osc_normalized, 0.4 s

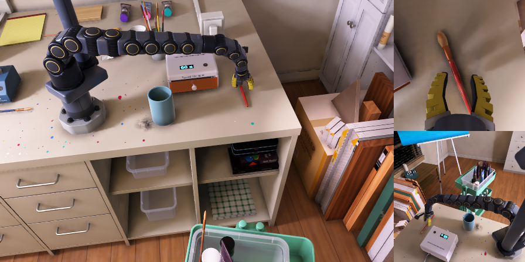R 399 482 801, -9 33 -94, 94 33 3, 43. Camera 908 -389 1611, -45 51 -73, 78 62 -5

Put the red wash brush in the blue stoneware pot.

[-0.018, -0.005, -0.049, 0.000, 0.000, 0.000, 0.06]
